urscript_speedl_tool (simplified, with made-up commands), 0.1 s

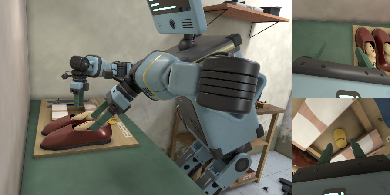R -310 346 1008, 0 100 1, 7 -1 100, 52. L -134 254 602, -65 74 -15, -23 0 97, 87. Base. Camera 423, 3 26 96, 99 -11 0

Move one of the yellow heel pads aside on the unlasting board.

right: speedl(in_tool([-0.001, 0.000, 0.040, 0.00, 0.00, 0.09]), a=5)
right: rq_move(135)
left: speedl(in_tool([0.000, 0.000, 0.000, 0.00, 0.00, 0.00]), a=5)
left: rq_move(53)
set_base([0.000, 0.000, 0.00])
